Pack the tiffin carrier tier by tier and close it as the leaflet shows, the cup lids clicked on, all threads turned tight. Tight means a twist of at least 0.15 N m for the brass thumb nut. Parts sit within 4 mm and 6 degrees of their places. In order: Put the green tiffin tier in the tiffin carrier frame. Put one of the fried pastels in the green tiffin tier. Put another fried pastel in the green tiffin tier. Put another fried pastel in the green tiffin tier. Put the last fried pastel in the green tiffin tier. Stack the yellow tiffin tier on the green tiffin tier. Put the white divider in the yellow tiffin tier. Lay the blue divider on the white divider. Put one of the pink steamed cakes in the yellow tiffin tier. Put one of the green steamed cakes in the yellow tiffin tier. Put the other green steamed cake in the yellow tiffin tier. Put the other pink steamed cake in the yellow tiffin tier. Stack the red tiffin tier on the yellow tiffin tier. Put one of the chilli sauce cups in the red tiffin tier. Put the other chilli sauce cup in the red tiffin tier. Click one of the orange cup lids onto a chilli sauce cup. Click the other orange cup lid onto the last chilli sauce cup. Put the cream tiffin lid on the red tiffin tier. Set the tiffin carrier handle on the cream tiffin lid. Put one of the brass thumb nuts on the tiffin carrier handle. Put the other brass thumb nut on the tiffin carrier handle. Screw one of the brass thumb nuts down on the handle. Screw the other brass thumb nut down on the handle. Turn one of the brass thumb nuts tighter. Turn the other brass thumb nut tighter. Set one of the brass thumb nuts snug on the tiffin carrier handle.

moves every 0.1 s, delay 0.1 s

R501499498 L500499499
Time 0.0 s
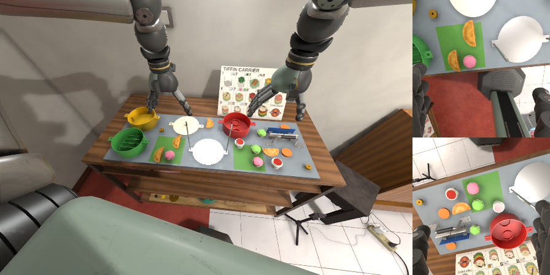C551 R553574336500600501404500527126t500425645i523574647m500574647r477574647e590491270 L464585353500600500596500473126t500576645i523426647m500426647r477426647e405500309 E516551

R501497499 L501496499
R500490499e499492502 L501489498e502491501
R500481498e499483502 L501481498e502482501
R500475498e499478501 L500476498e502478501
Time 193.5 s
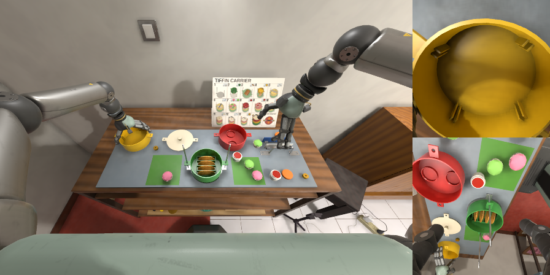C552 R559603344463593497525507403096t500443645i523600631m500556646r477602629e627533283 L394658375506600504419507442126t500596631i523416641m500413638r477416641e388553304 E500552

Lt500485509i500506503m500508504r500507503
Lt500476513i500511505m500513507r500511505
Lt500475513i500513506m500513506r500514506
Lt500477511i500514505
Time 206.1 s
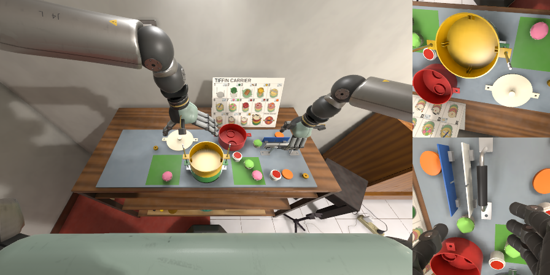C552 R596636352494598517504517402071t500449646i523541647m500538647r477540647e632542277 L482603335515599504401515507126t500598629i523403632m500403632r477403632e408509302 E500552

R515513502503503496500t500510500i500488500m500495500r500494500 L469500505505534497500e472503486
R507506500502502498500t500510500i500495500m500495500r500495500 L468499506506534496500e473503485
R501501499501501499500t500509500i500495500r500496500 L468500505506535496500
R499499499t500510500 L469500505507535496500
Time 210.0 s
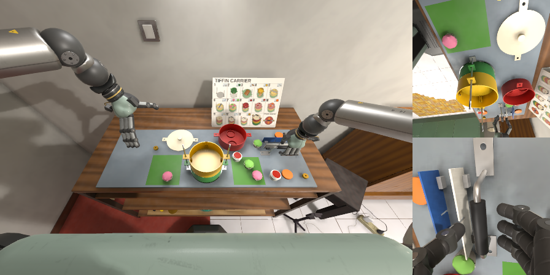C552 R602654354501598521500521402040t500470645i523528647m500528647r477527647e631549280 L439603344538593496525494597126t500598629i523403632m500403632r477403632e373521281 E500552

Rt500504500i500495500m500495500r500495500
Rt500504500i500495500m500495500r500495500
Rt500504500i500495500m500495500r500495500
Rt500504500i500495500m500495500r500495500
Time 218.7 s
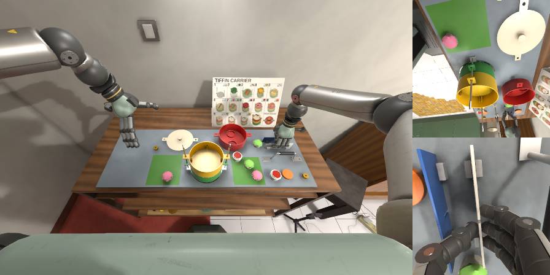C552 R597660363500599490500490401001t500489645i523506647m500507647r477507647e608553305 L439603343538593496525494597126t500598629i523403632m500403632r477403632e373522281 E500552

Rt500522488i500489494m500490495r500489494
Rt500528481i500484491m500486493r500484491
Rt500527483r500485492
Rt500527483i500484492m500486494r500484492
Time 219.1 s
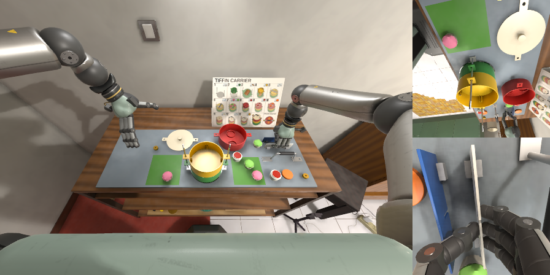C552 R597660363500599490500490401000t500491644i523506646m500506645r477506646e608553305 L439603343538593496525494597126t500598629i523403632m500403632r477403632e373522281 E500552

hold
hold
R500492499
R500484499
R499475498
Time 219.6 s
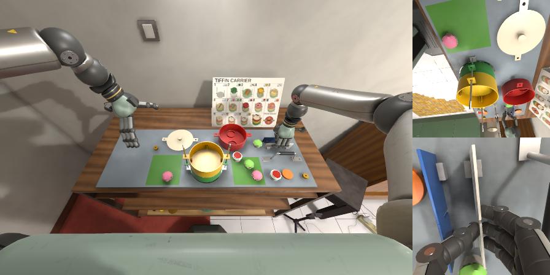C552 R597659363500599490500490401000t500491644i523506646m500506646r477506646e609552305 L439603343538593496525494597126t500598629i523403632m500403632r477403632e373522281 E500552

R495466497
R487457495
R479451493e499472498
R473447491e495462498
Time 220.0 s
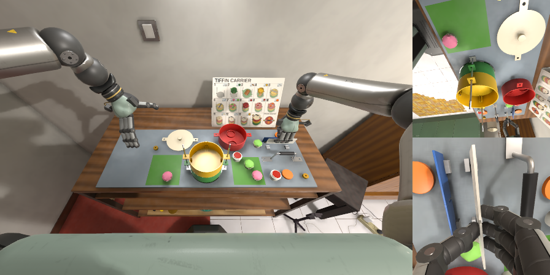C552 R595645362500600490500490400000t500491644i523506646m500506646r477506646e611545302 L439603343538593496525494597126t500598629i523403632m500403632r477403632e373522281 E500552

R472446490e491458498
R471444490e488459498
R471443490499500500500e484458497
R471444490e480457496
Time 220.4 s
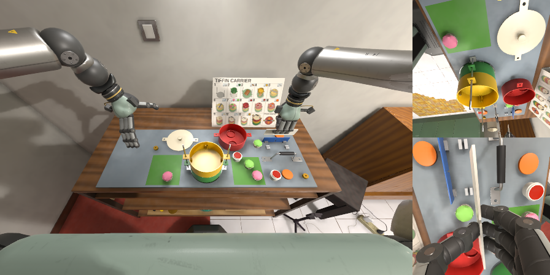C552 R583622358500600491500491400000t500491644i523506646m500506646r477506646e610528300 L439603343538593496525494597126t500598629i523403632m500403632r477403632e373522281 E500552

R469446491e477459496
R462451495e470464501
R456459500e461467505
R449471507e455478512
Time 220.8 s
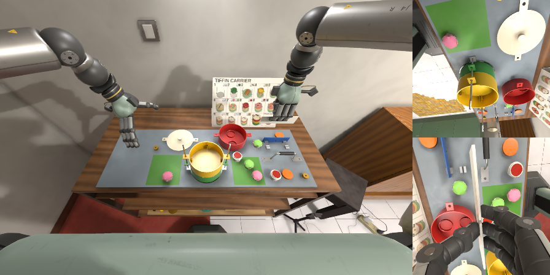C552 R568599356500600490500490400000t500491644i523506646m500506646r477506646e601510297 L439603344538593496525494597126t500598629i523403632m500403632r477403632e373522282 E500552

R443482511e453490518
R439493511
R438498506500500500500
R440500494e458497510
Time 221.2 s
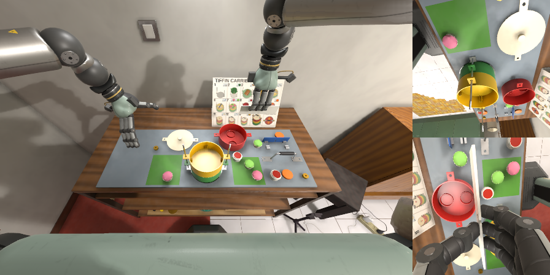C552 R544590360500599490500490401000t500491644i523506646m500506646r477506646e582503303 L439604344538593496525494597126t500598629i523403632m500403632r477403632e373522282 E500552

R441499481e466494504
R447498468e479496502
R452499460500500501500e488500502
R455501456e488501502
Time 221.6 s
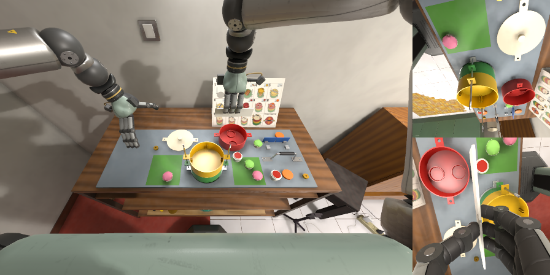C552 R519590353501599490500490401000t500491644i523506646m500506646r477506646e569501305 L439604343538593496525494597126t500598629i523403632m500403632r477403632e373522281 E500552

R457505457
R462520462
R470536470
R484550482
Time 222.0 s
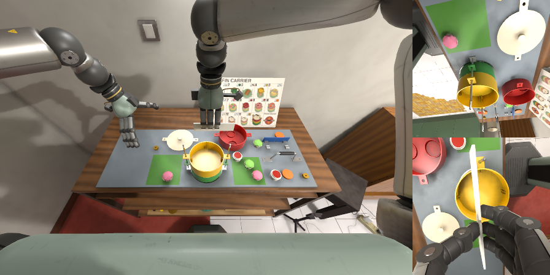C552 R500594336501600490500490400000t500491644i523506646m500506646r477506646e564503307 L439603344538593496525494597126t500598629i523403632m500403632r477403632e373522282 E500552

R495557492
R501553498
R502544499t500526484i500483491
R502530498
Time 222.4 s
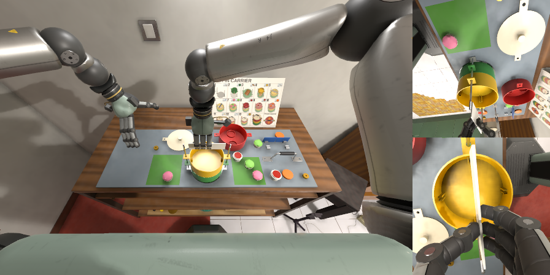C552 R495617331501599490500490401000t500491644i523506646m500506646r477506646e560517314 L439603344538593496525494597126t500598629i523403632m500403632r477403632e374522281 E500552

R501519498
R501508499
hold
hold
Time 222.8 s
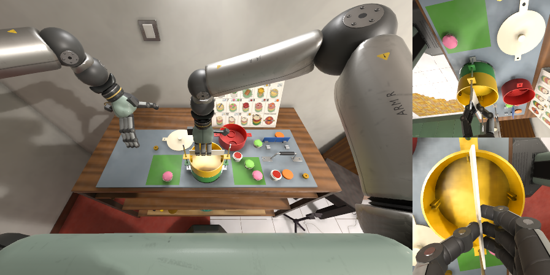C552 R495627331501599490500490401000t500491644i523505646m500506646r477506646e559523317 L439603343538593496525494597126t500598629i523403632m500403632r477403632e373522281 E500552

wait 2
R502499499
hold
R502499498
hold
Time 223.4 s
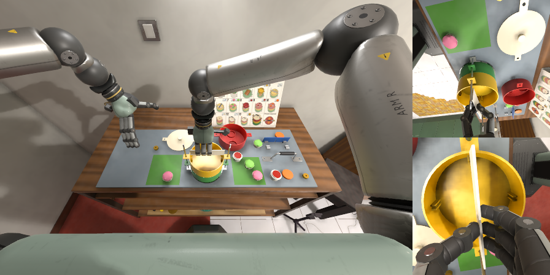C552 R496627331500599490500490401000t500491644i523505646m500506646r477506646e560523317 L439603344538593496525494597126t500598629i523403632m500403632r477403632e373522281 E500552

hold
hold
R501499500499500500500
R500500500498500500500
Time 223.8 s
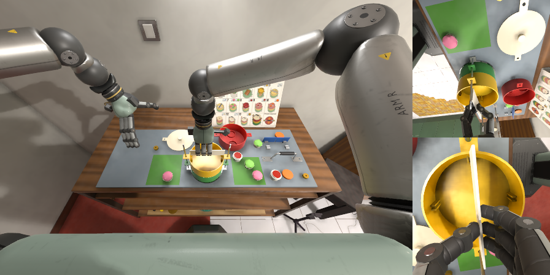C552 R496627331500599490500490401000t500491644i523505646m500506646r477506646e560523317 L439603344538593496525494597126t500598629i523403632m500403632r477403632e373522281 E500552

R500500500498500501500
R500500500498500501500
R500500500498500501500
hold
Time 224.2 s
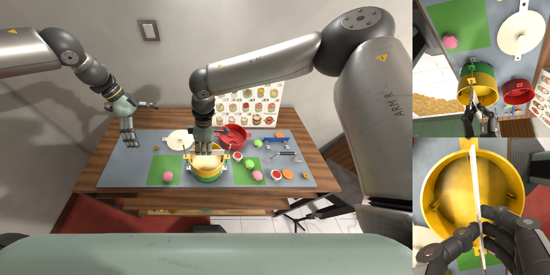C552 R495627331500599486500486401000t500491644i523505646m500506646r477506646e560524317 L439603344538593496525494597126t500598629i523403632m500403632r477403632e373522281 E500552

R501502499
R501504499
R501505499
R501504499
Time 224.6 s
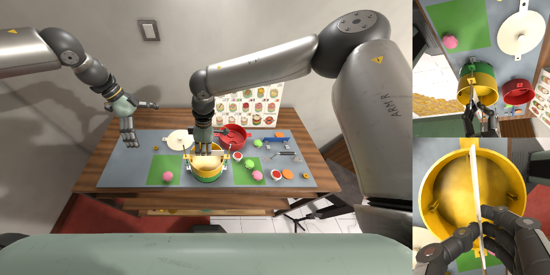C552 R495629332499599486500486401000t500491644i523505646m500506646r477506646e559525317 L439603344538593496525494597126t500598629i523403632m500403632r477403632e373522281 E500552

R501504499
R501505498
R501505498
R501505499
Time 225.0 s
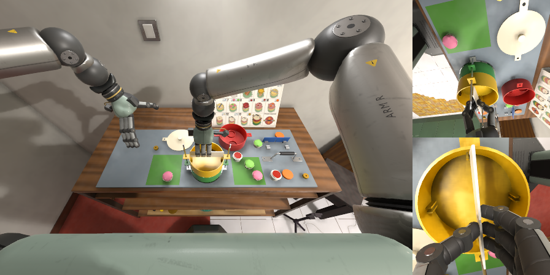C552 R495631331499599486500486401000t500491644i523505646m500506646r477506646e559526318 L439603344538593496525494597126t500598629i523403632m500403632r477403632e373522281 E500552

R501505499
R501505499
R501505499
R501505499
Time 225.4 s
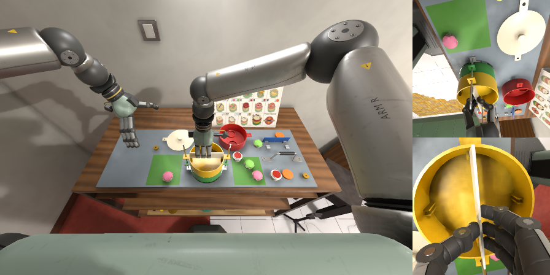C552 R495633332499599486500486401000t500491644i523505646m500506646r477506646e559528318 L439603344538593496525494597126t500598629i523403632m500403632r477403632e373522281 E500552

R501505499
R501504499
R501504499
R501505498
